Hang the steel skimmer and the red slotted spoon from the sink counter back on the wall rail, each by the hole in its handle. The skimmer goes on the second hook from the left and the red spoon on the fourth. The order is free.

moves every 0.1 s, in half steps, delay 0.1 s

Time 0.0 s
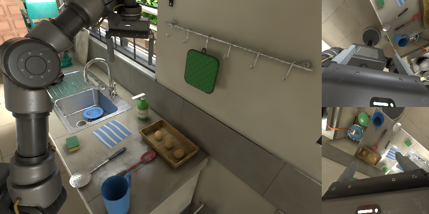C536 R480564395500600500400500506110e433546348 L375564380500600500600500494110e315546352

hold
R500496500 L500496500
R500484500e500486500 L500486500e500486500
R500470500e499468498 L500470500e499468498
R499456498e499454498 L500456500e500454500
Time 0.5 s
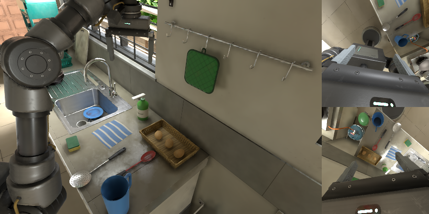C536 R480562395500600500400500506110e433546348 L375562381500600500600500494110e315546352

R499446498e503454501 L499446498e503454501
R499442498e506454499 L499442498e505454497
R500446500e507452496 L499444498e505452493
R500452500e503454496 L500452500e500452496
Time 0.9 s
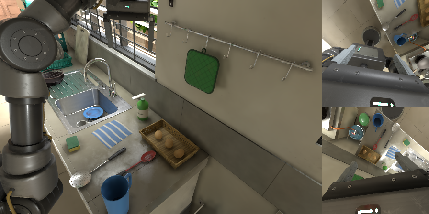C536 R480552395500600500400500506110e434536348 L375552380500600500600500494110e316537352

R500456500e500454500 L500456500e498454501
R500456500e500454500 L500456500e500454500
R498454501e500454500 L498454501e500454500
R498452501e502454499 L498454501e499454498
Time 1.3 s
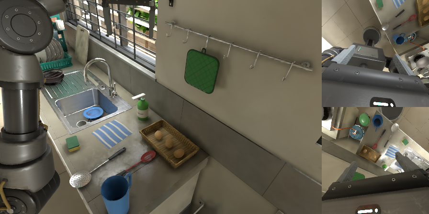C536 R480542395500600500400500506110e434527348 L375542380500600500600500494110e316527352

R499456498e498456501 L500456500e499456503
R499460498e496456505 L501460497e497456506
R500468500e491456500 L499468498e491456505
R500480500e495468498 L498482501e494468501
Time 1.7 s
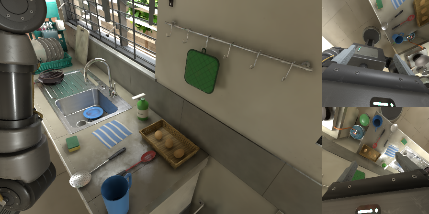C536 R480533395500600500400500506110e434518348 L375533380500600500600500494110e316518352

hold
hold
hold
R501500502
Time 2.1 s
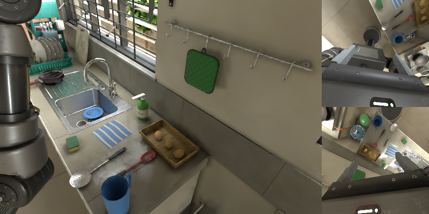C536 R480532395500600500400500506110e433514348 L375532380500600500600500494110e315514352

hold
R500504500499498498460
R501518502494492494460
R505536504488484491460
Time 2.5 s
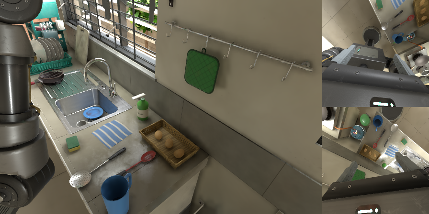C536 R481532395500600500400500506110e433514348 L375532380500600500600500494110e315514352

R507558510481474485460
R509572513477466483466
R510580515474460482500
R510584515474458485500
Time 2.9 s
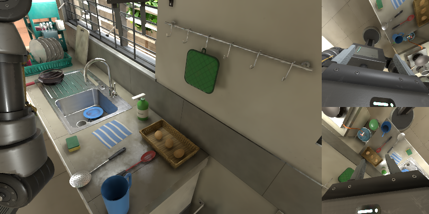C536 R482545397512598487402510485051e427515351 L375532380500600500600500494110e315514352

R510588515474456487500
R509590513475454488500
R508590514475452491500
R506592515474452494500
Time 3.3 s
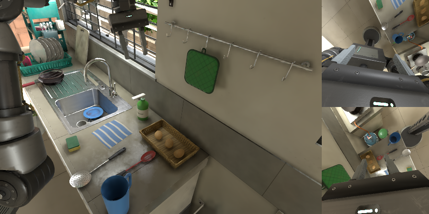C536 R484563400526593475412512454050e419517356 L375532380500600500600500494110e315514352

R505596518476452497500
R502598517477452499500e467526536
R500600516479452503500e466530541
R497604515479452507500
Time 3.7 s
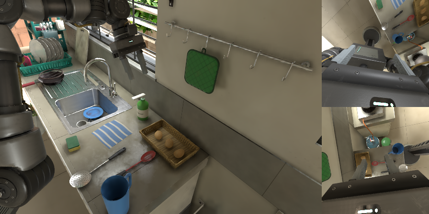C536 R485583403537588470433503426050e413522363 L375532381500600500600500494110e315514352

R496608514480452509500
R496610514481452511500
R493616513483452514500e503528539
R489618513482452517500e510530540
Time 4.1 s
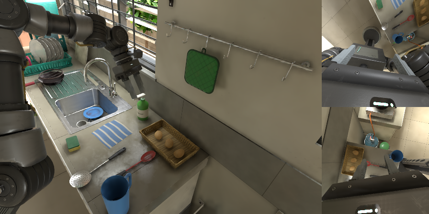C536 R485605406541586471462487409050e409528372 L375532380500600500600500494110e315514352

R488622511484452520500e504542550
R485626510485454522500
R481628508488456525500
R478630505489456526500e516556555
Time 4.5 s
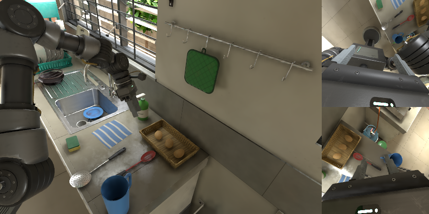C536 R482630408537589473496473404050e410537382 L375532380500600500600500494110e315514352

R476628502492460527500e519562556
R473628501493462529500e518572558
R472630499495464532500e523580558
R471628497498466533500e528586555
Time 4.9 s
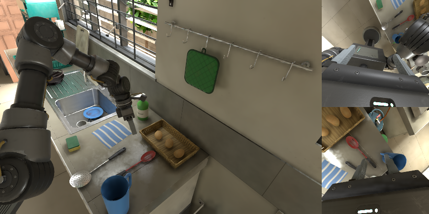C536 R477656409526594477528470409050e414549393 L375532380500600500600500494110e315514352

R470628496500472534500e530590552
R468628495502474533500e534604550
R468626492505476534500e534614545
R466624491505480534500e534618538
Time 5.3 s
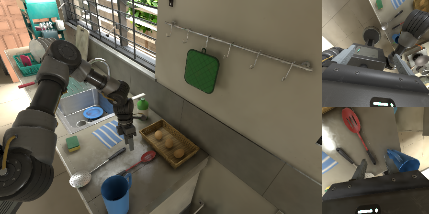C536 R471682408508598480552479417050e420568404 L375532381500600500600500494110e315514352

R467622490507484533500e537624530
R472614490508490527500e529622520
R479600491507494521500e529604512
R485578494506496515500e523580505
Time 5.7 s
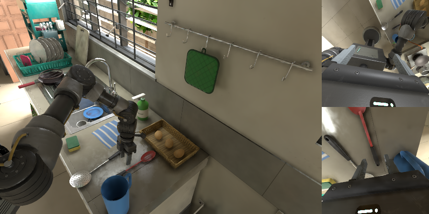C536 R465706406489598484563494423050e427593410 L375532381500600500600500494110e315514352

R489556497505498509500e513562502
R494538497e503544501
R497516499e501522502
hold
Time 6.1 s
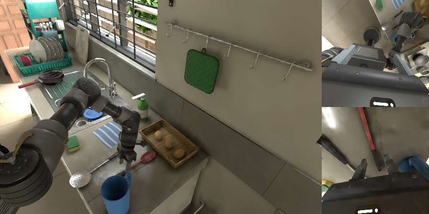C536 R463717405484598486564500423050e429606411 L375532380500600500600500494110e315514352

hold
R500500500500500500500
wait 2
R500500500
R505506504
R510512510
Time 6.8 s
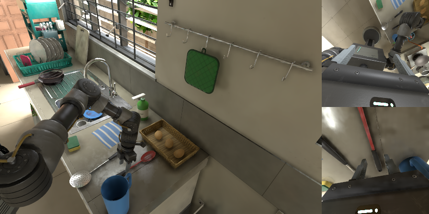C536 R463717406484598487564500423050e429607411 L375532380500600500600500494110e315514352

R517520514501498502500
R519526519
R518530517500498500500e519536497
R515532515500498500500e511542494
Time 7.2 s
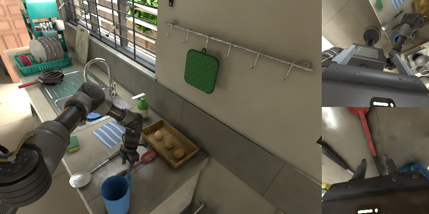C536 R466722409484598487565500424050e433611410 L375532380500600500600500494110e315514352

R510530510e503540494
R506524506e509526495
R504520503
R503512501
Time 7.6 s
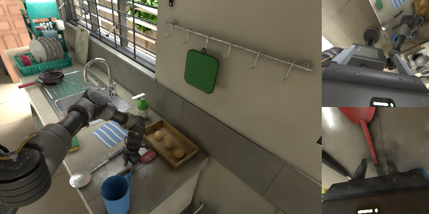C536 R468727411484598486566500424050e435618409 L375532381500600500600500494110e315514352

R500508500
hold
hold
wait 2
R500500500500498500460
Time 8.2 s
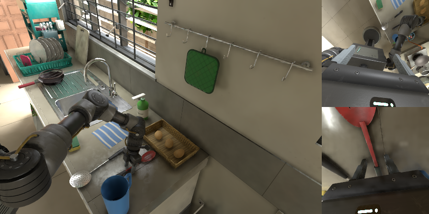C536 R469729411484598486566500424050e436619409 L375532380500600500600500494110e315514352

R500500500500498500460
R500500500500500500460
R500500500500500500462
hold
